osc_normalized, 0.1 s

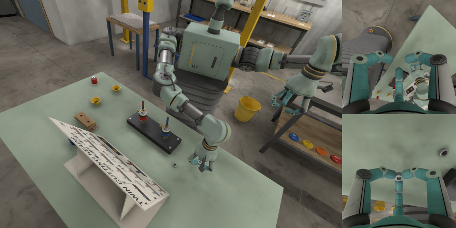R 527 122 33, 0 0 -100, -56 -83 0, 13, tips 0 -15 132, 13 7 132, -12 7 132. L 344 350 315, 0 -1 -100, 76 65 -1, 29, tips 0 22 133, 19 -11 132, -20 -11 132. Base. Camera 924 16 685, -70 -11 -71, -29 95 13

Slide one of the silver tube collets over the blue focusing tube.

[0.003, 0.000, 0.002, 0.000, 0.000, 0.000, 1.00, 0.000, 0.000, 0.000, 0.000, 0.000, 0.000, 0.000, 0.000, 0.000, 0.000, 0.000, 0.000, 0.000, 0.000, 0.000, 0.60, 0.000, 0.000, 0.000, 0.000, 0.000, 0.000, 0.000, 0.000, 0.000, 0.000, 0.000, 0.000]
